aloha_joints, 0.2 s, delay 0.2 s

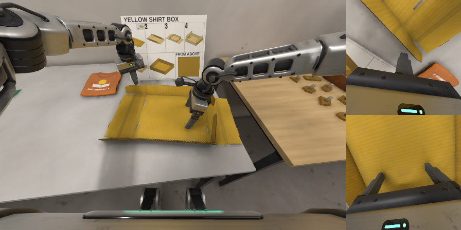R joints 100 32 -116 104 -82 54 -18, 423 -65 17, 2 26 -97, 100 -8 0, 110. L joints 100 15 -125 47 -62 72 -124, 611 189 49, 5 1 -100, -52 86 -2, 0. Torso joints 334. Base. Head 0 52. Camera 114 0 401, 62 0 -78, 0 -100 0
[1.739, 0.270, -2.180, 0.813, -1.076, 1.255, -2.172, 0.00, 1.743, 0.554, -2.021, 1.823, -1.426, 0.937, -0.309, 1.00, 0.334, 0.000, 0.000, 0.000, 0.001, 0.899]

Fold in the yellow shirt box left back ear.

[1.745, 0.355, -2.160, 0.976, -1.128, 1.242, -2.129, 0.00, 1.732, 0.550, -2.027, 1.817, -1.434, 0.928, -0.310, 1.00, 0.333, 0.000, 0.000, 0.000, 0.003, 0.898]
